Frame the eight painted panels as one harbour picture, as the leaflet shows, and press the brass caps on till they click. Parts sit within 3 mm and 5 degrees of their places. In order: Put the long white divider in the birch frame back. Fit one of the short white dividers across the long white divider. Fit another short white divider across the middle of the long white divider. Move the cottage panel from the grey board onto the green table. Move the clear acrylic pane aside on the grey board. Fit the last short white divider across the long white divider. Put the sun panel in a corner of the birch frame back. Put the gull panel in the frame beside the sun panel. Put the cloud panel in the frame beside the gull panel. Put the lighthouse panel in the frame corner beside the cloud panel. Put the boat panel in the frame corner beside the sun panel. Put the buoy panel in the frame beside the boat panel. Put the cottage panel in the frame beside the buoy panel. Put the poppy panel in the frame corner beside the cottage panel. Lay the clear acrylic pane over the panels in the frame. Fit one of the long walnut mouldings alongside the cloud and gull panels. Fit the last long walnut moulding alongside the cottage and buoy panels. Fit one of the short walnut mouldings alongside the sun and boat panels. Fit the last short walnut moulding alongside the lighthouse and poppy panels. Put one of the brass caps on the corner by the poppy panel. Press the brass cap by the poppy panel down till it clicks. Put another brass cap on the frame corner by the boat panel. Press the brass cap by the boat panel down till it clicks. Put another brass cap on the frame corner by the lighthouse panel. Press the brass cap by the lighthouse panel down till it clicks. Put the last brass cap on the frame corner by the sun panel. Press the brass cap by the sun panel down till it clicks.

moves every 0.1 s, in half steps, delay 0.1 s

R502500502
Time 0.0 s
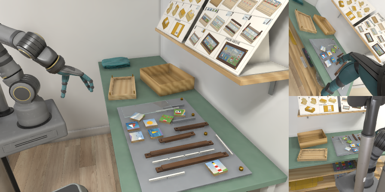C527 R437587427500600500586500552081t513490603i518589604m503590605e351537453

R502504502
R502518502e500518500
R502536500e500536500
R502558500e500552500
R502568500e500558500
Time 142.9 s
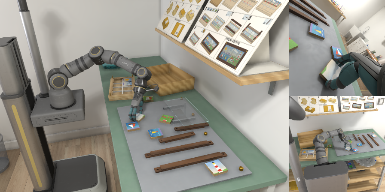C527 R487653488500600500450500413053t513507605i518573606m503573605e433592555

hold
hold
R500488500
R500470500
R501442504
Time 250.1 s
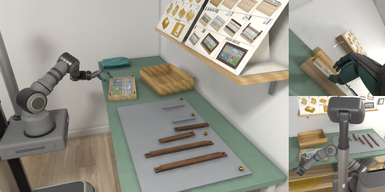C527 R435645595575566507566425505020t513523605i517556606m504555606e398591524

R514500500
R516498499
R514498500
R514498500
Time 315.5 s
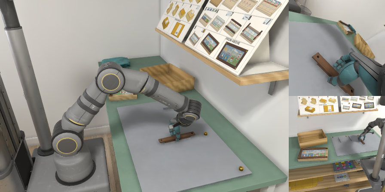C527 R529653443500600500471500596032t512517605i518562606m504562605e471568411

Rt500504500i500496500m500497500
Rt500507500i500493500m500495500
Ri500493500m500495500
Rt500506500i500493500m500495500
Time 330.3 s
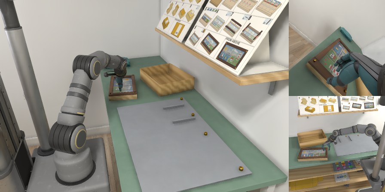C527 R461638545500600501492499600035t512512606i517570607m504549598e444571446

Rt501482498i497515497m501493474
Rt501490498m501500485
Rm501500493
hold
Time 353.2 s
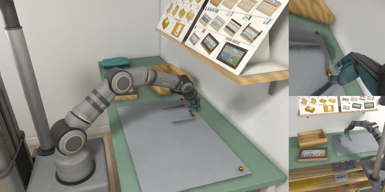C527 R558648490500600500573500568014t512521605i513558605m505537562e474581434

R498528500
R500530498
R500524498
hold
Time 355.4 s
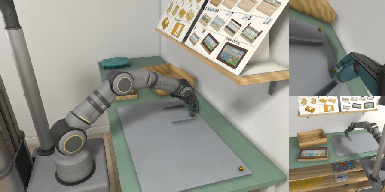C527 R557653490500600500572500569001t513530604i513550605m506537556e475582434

R498442500t501512496i502488496m500500498
R489418506t501507498i501492498m500500498
R460416525500494500500t501506498i501493498m500501499
R425430548502488500500
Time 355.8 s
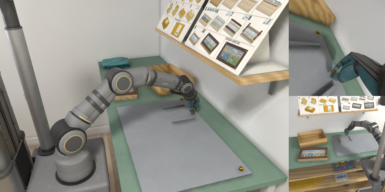C527 R557647490500600500572500569002t512530604i513551606m506537554e474580434

R389456572502482500500m500500501e433452514
R363476589502480500500
R347490600502478500500
R341496603502478500500
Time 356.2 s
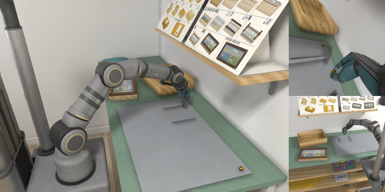C527 R544639499501600501567499574003t512529604i513551606m506537554e465573435

R339498603502476500500
R338498605502476500500
R338498605502476500500t501508498i501492498
R338498605502476500500t501507498i501493498
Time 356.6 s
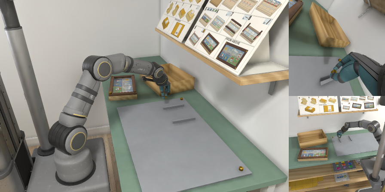C527 R521639515501600502558498581003t513529604i513551606m506537554e455569438

R339500603502476500500
R339498603502476500500
R339500603502476500500
R340500605502476500500
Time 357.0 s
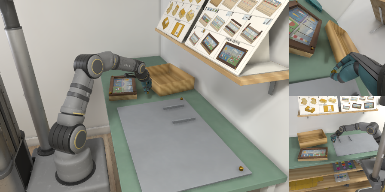C527 R497639531501600503548497588003t513529604i513551606m506537554e446569442

R340500605504476499500
R341498603504478499500
R354498594504480499500
R372498581502482500500
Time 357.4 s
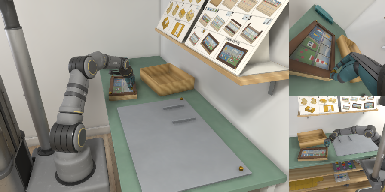C527 R473639547501600504537496593003t513529604i513551606m506537554e439573449

R403498561502486500500t501508498i501492498
R432498542502490500500t501507498i501493498
R462498525
R482498511
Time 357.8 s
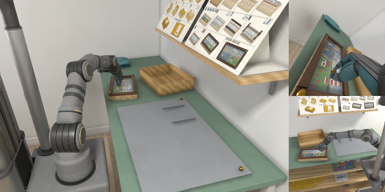C527 R457639559501600504529495595003t513529604i513551606m506537554e433579455

hold
hold
hold
hold
hold
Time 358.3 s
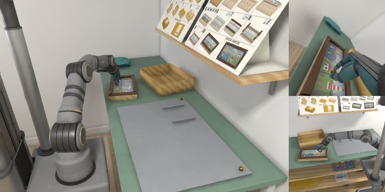C527 R454639560502600505528495596003t513529604i513551606m506537554e433580456

hold
R504498497
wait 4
B500503500
B500513500
B500528500
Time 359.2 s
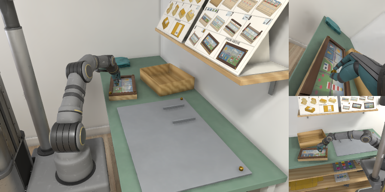C527 R454638560501600505528495596003t513529604i513551606m506537554e433580456

B500543500
B500554500
B500561500
B500564500
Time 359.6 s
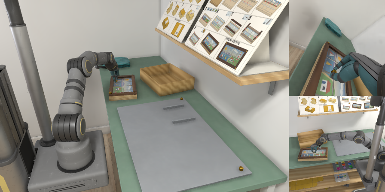C527 R450639578501600505528495596003t513529604i513551606m506537554e429580471

B500564500
B500560500
B500552500
B500540500
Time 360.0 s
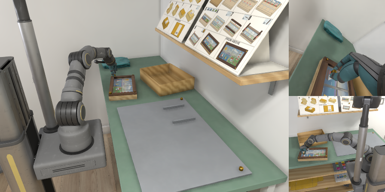C527 R444639603502600505528495596003t513529604i513551606m506537554e423580495

B500525500
hold
hold
hold
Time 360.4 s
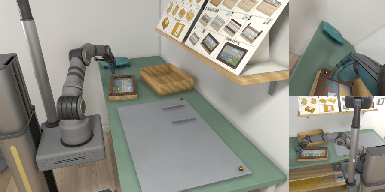C527 R442639611502600505528495596003t513529604i513551606m506537554e421580507

R500500500
hold
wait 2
R502500500
R500502500
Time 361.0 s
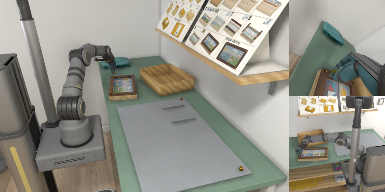C527 R442639611502600505528495596003t513529604i513551606m506537554e421580506

R500506500
R500508500
hold
hold
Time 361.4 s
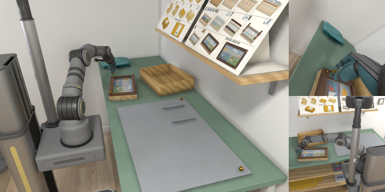C527 R442640611502600505528495596003t513529604i513551606m506537554e421580507

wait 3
R500502500
R496504501
R492506501
R490506502
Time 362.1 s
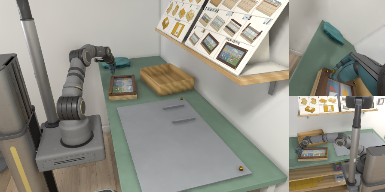C527 R442640611501600505528495596003t513529604i513551606m506537554e421581507

R490508502
R490508502
R490510502
R492510501t500506498
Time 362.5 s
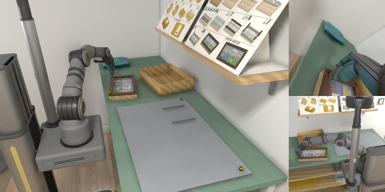C527 R440642612501600505528495596003t513529604i513551606m506537554e420581507

R496512501
R498512500
R500512498
R500512498
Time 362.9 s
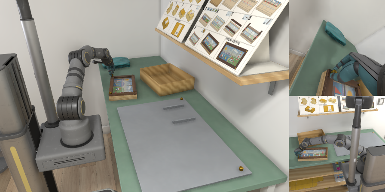C527 R439643612502600505528495596003t513529604i513551606m506537554e419582508

R502508498
hold
Rt500507498i501492497
Rt501508498i502490497
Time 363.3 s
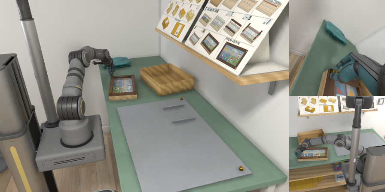C527 R439645612501600505528495596003t512529604i513551606m506537554e419582508

Rt501510497i502489496m500500499
R502498498t501512497i502487496
Rt501512496i502487495m500501499
hold
